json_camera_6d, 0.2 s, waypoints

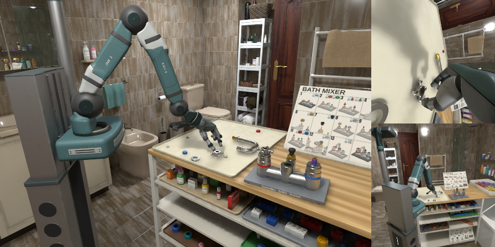R 133 95 1065, 45 89 -10, 66 -26 70, 21, tips 15 21 125, 15 72 125, 6 43 74. Base. Camera 1359, -4 -95 -31
{"arm": {"position": [0.133, 0.095, 1.065], "rotation": [-0.595, 0.384, 0.706, 0.664, -0.259, 0.701], "gripper": 0.021, "thumb": [0.015, 0.021, 0.125], "index": [0.015, 0.072, 0.125], "middle": [0.006, 0.043, 0.074]}, "base": [0.000, 0.000, 0.000]}

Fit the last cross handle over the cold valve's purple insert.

{"arm": {"position": [0.133, 0.102, 1.067], "rotation": [-0.597, 0.417, 0.685, 0.645, -0.258, 0.719], "gripper": 0.021, "thumb": [0.015, 0.021, 0.125], "index": [0.015, 0.072, 0.125], "middle": [0.006, 0.044, 0.074]}, "base": [0.000, 0.000, 0.000]}
